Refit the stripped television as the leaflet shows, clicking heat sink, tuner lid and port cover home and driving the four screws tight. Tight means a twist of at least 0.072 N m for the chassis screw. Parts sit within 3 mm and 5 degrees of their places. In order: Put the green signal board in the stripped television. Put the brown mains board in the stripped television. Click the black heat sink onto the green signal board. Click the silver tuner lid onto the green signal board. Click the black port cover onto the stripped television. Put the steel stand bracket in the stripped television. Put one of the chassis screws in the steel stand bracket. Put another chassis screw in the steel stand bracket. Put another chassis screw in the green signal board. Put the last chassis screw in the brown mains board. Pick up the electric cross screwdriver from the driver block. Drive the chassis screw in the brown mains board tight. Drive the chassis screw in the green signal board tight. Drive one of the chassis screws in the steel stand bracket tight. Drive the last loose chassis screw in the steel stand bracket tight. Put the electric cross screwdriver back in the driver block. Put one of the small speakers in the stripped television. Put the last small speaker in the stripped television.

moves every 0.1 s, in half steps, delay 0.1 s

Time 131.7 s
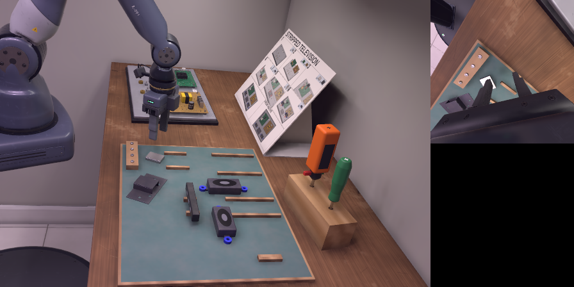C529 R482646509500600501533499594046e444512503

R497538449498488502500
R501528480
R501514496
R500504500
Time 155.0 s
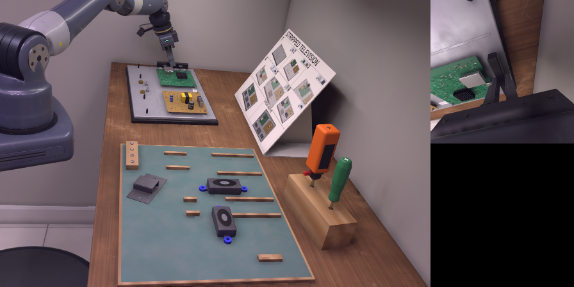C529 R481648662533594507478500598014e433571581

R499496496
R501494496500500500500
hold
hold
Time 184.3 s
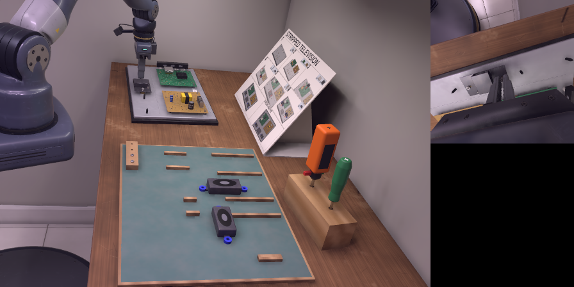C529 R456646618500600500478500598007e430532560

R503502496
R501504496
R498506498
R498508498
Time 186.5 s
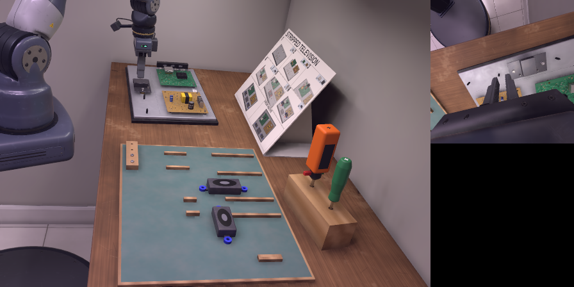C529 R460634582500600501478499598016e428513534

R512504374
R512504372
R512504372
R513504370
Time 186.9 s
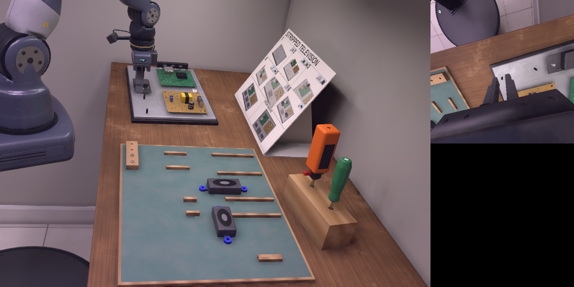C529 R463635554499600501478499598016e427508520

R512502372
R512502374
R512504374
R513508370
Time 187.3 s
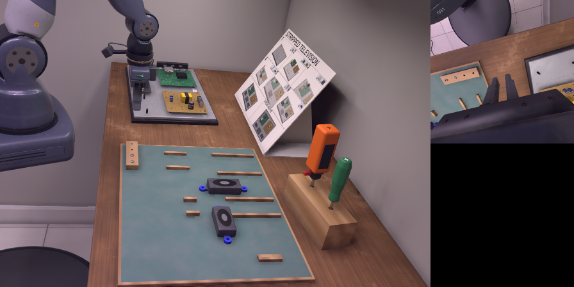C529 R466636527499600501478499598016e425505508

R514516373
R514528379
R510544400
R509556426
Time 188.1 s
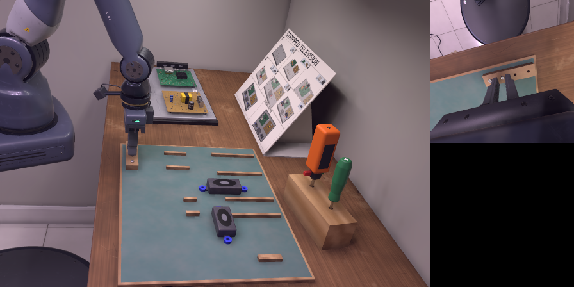C529 R469649497499600501478499598016e441511497

R500500500
hold
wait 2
R500500500
R502500502
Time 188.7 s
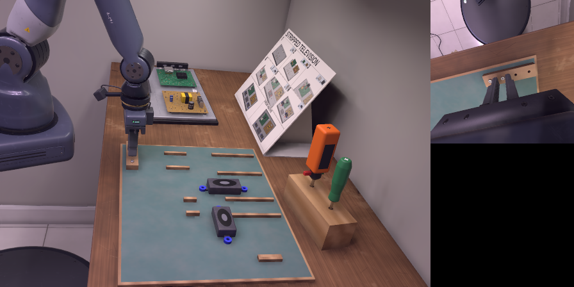C529 R469649497499600500478500598016e441511497

hold
hold
hold
R498508500
R498516500
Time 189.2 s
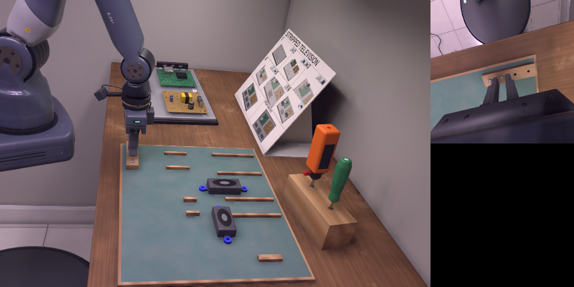C529 R469650497499600500478500598016e442511497

R500512500
R500504498
hold
hold
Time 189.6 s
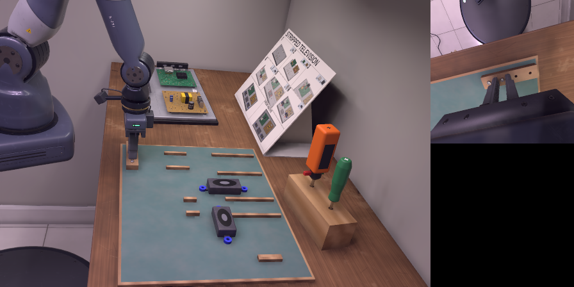C529 R469652497499600500478500598016e444512497

R498500500500498500484
hold
hold
hold
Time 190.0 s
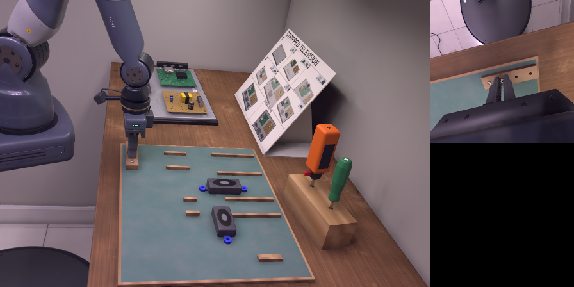C529 R469652497499600500477500597007e444512497

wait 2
R500488500
R500472502
R501448508
R501432522
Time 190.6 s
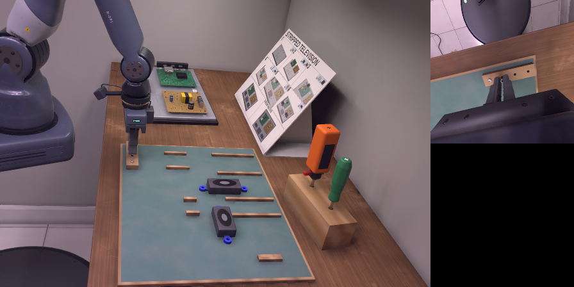C529 R469646498499600500477500597007e437509498

R503442563
R503466604
R506488626
R507500632
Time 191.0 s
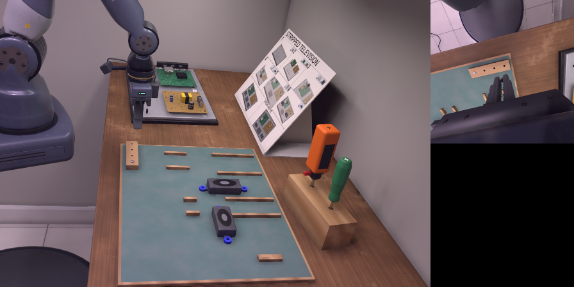C529 R470637517500600499477501597007e428506506

R507506632
R505506634
R505506634
R507508634
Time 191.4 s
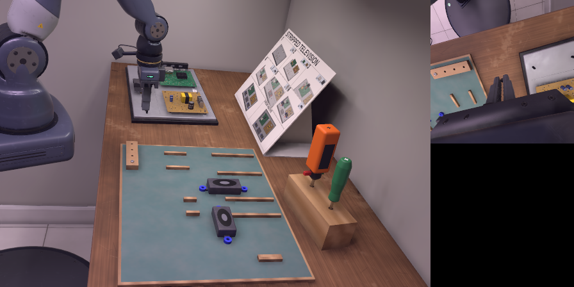C529 R471638546500600499477501597007e432510519

R507508632
R505506632
R505506634502502500500
R505508632
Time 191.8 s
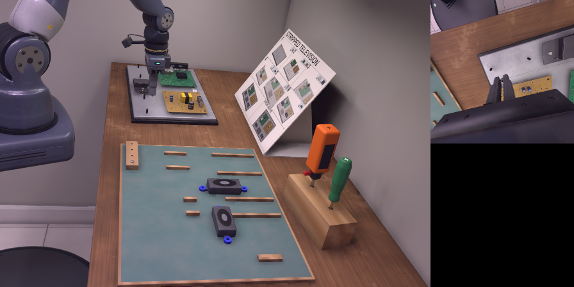C529 R472639576500600499478501598007e435516535

R507508632
R507506632
R505506632
R506508628
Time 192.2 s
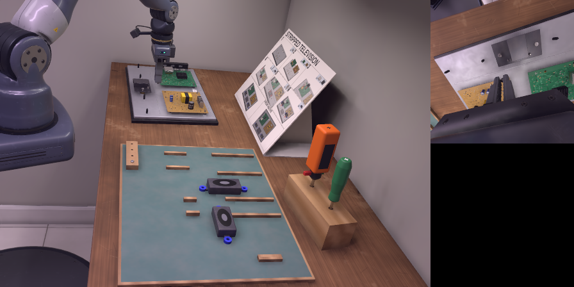C529 R473641609499600499478501598007e437528551

R506514614
R505522594
R504526559
R501522522
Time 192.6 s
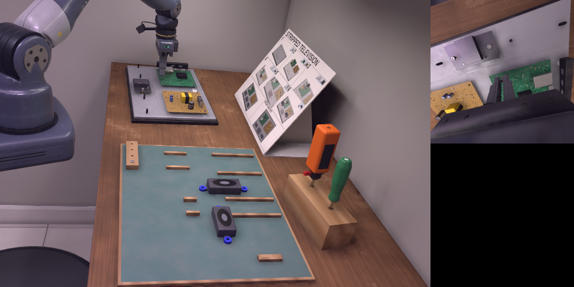C529 R474645626499600499478501598007e439541563

R501512504
hold
hold
hold
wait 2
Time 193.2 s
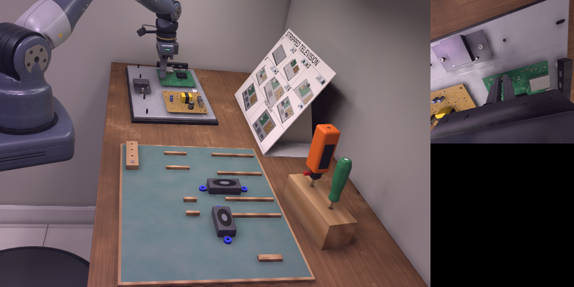C529 R474647627500600500478500598007e439543564

R499496496
hold
R499496496
R499498496
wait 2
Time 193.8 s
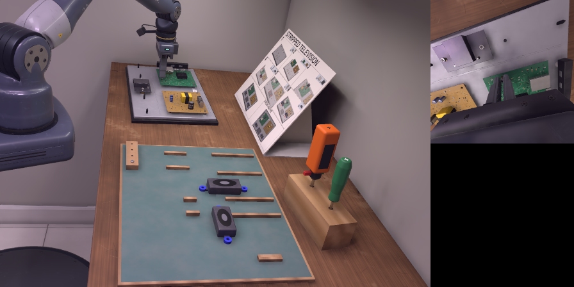C529 R474646626500600500478500598007e439542564

R500502498
R501506496
R501508496
R499508496
R498504498
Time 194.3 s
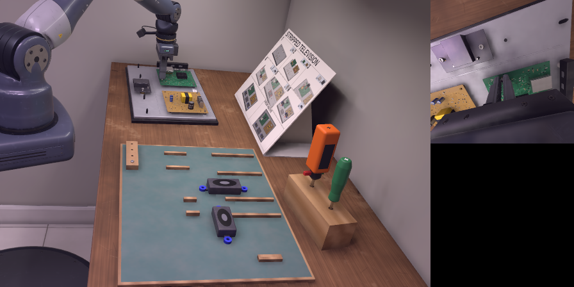C529 R474648626500600500478500598007e440543564

hold
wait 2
R496502497
hold
hold
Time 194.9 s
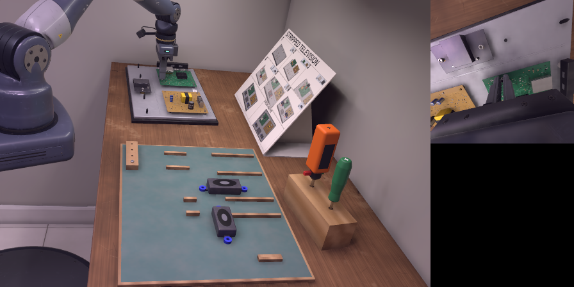C529 R473648626500600500478500598007e439543564

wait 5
R500498498500500500510
R500498498500500500509
hold
hold
hold
hold
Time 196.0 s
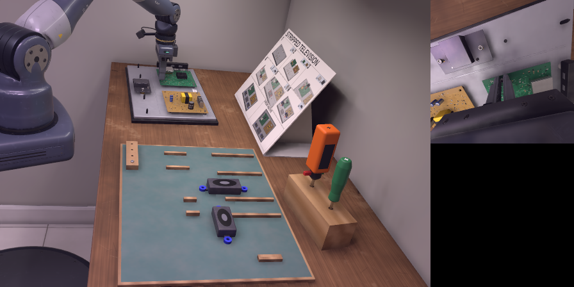C529 R474649626500600500478500598012e439543564

hold
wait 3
R499488494
R500474488
R499454464
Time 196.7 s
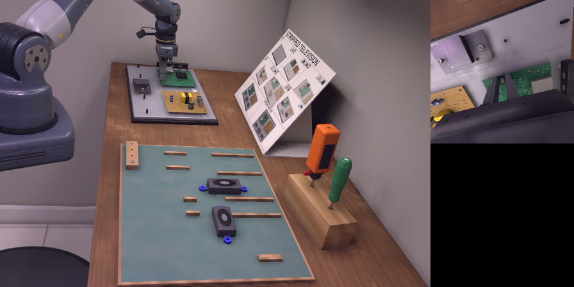C529 R474647626500600500478500598016e439541563

R498444433
R496456400
R496476376
R495490364
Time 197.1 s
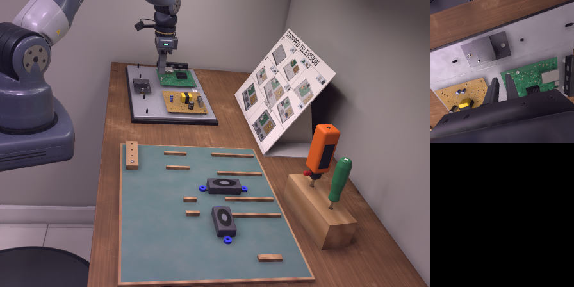C529 R473638609500600500478500598016e437526550

R494498364
R494504362
R495504368
R495504364
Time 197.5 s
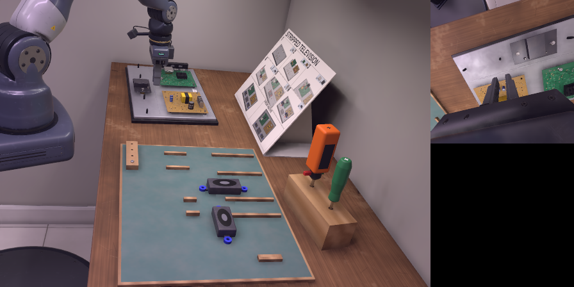C529 R472638576500600500478499598016e435516534

R497504364
R497504366
R495504364
R495504364
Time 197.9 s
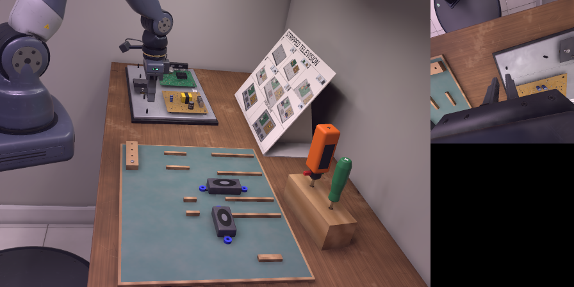C529 R472639550499600501478499598016e433510519

R495504364
R497504364
R497506366
R498508362
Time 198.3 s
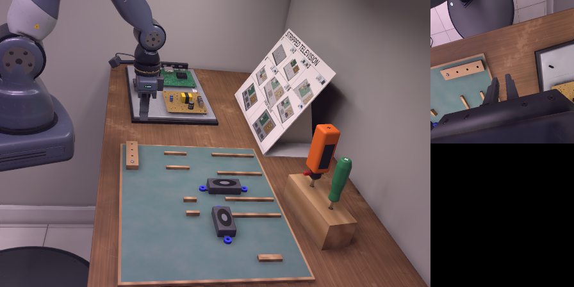C529 R471640521499600501478499598016e432507506

R499510370
R499524383
R498538405
R500538443
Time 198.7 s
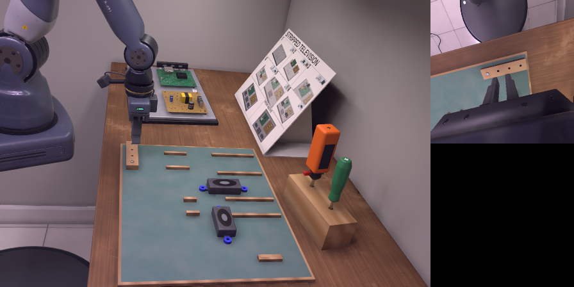C529 R470644495499600501478499598016e437509495

R501528476
R503516494
hold
hold
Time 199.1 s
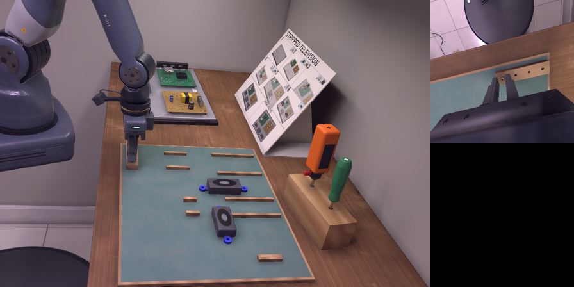C529 R470649490499600501478499598016e442511493

hold
hold
hold
R502500502
hold
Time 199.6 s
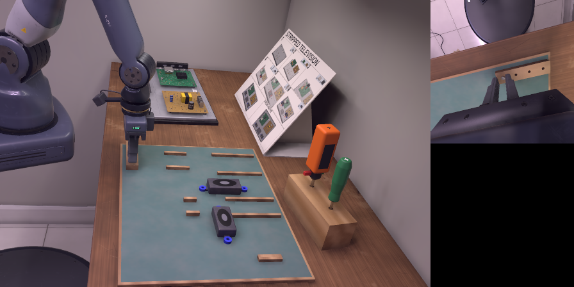C529 R470649490499600500478500598016e442511493

hold
hold
R498510500
R498516502
hold
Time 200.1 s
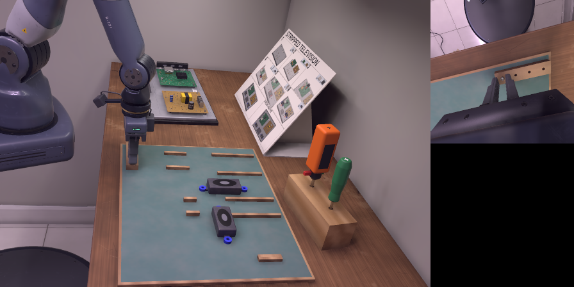C529 R470651490499600500478500598016e444512493

R500502500
hold
hold
R500500500500498500483
hold
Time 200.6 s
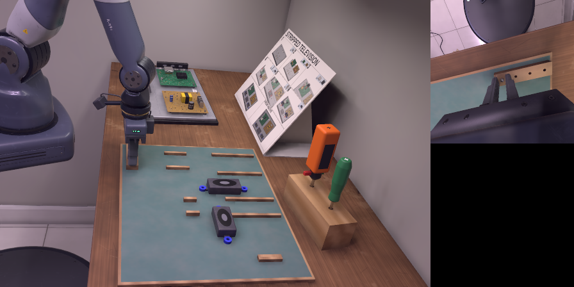C529 R470652490499600500478500598016e445513493

hold
hold
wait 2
R500486500
R500470500
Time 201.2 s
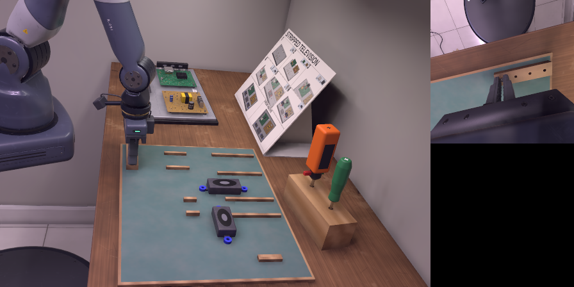C529 R470650490499600500477500597007e443512493

R501448508
R501434522
R503444561
R510462600
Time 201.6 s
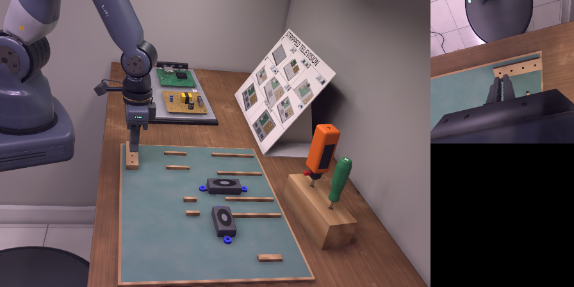C529 R471640494500600500477500597007e430506497

R511484621
R512498629
R511504631
R511504631
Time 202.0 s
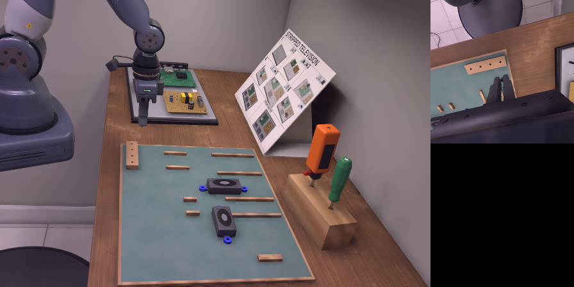C529 R473637520499600499477501597007e430507508

R512504629
R511504633
R512504629
R511504631
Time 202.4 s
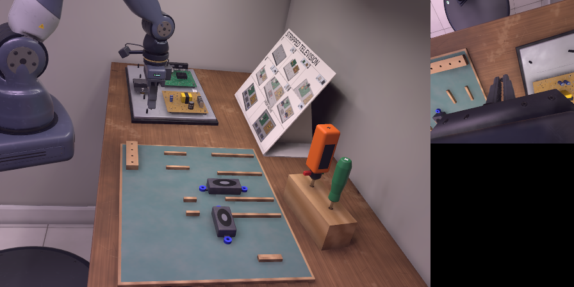C529 R475637548500600499477501597007e434511522

R511504631
R512504629
R512506629
R512510627
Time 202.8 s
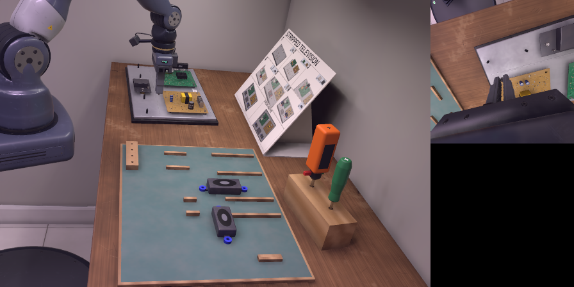C529 R477638577500600499477501597007e438519537

R511524607
R509536588
R505536551
R501530520
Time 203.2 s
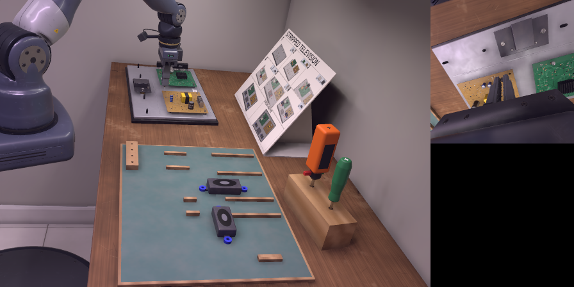C529 R479643600499600499477501597007e442529550

R500516502
R500504498
hold
hold
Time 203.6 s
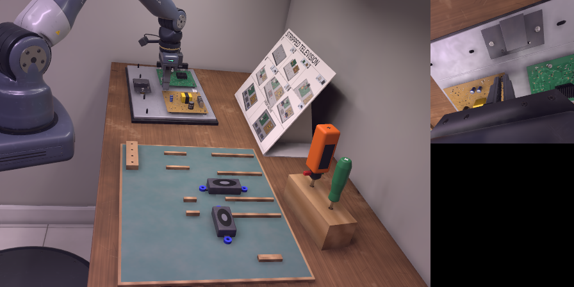C529 R479647601499600500477500597007e442531551

hold
hold
R499498496
hold
R499498496
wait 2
R500502498
R500506498
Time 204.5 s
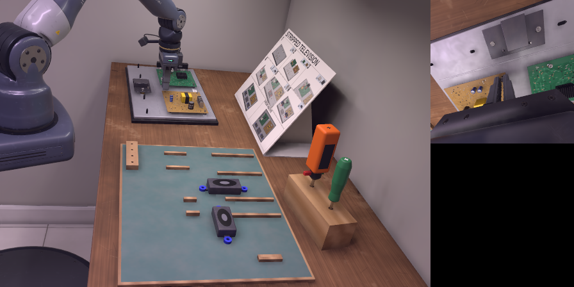C529 R479647601500600500477500597007e442531551

R500508498
R500508498
hold
hold
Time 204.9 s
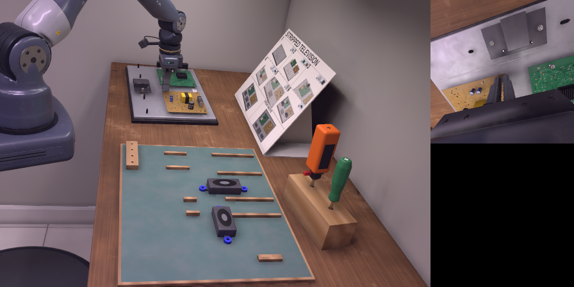C529 R480649601499600500477500597007e443532552

R498498498500500500510
R498498498500500500509
hold
hold
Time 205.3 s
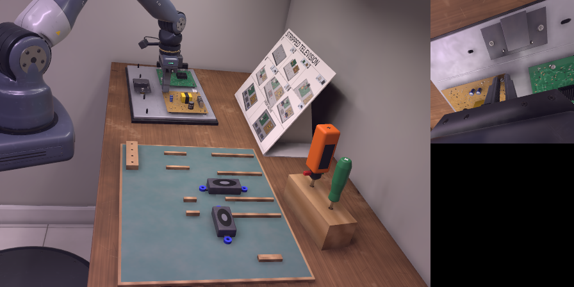C529 R479649601499600500477500597016e443532552

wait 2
R501490496
R503478492
R511458481500500498500
R523440465501498496500
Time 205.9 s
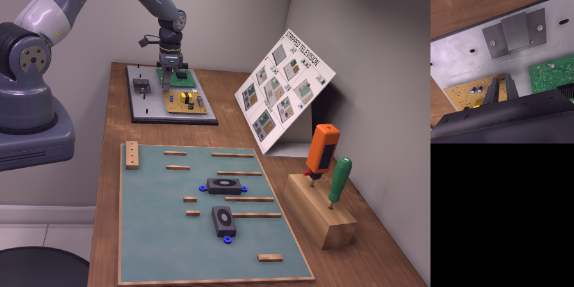C529 R480645600500600500477500597016e442529549

R541432437503498494500
R557436415503498494500
R567446401501498492500
R570456397501498492540
